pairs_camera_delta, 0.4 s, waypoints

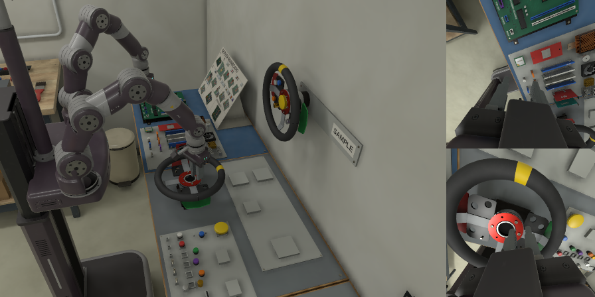R -100 99 1431, -1 79 62, 72 44 -54, 20. L -367 -239 1753, -1 79 61, 97 16 -18, 46. Base. Camera 1951, 2 -79 -61

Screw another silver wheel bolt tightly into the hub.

R: position x=-28 y=+65 z=-118 rotation rx=+0.2 ry=-20.1 rz=-15.7 | L: position x=+0 y=+0 z=-1 rotation rx=+0.1 ry=+0.0 rz=+0.0 | base forward=+0 left=+0 turn_left=+0.0
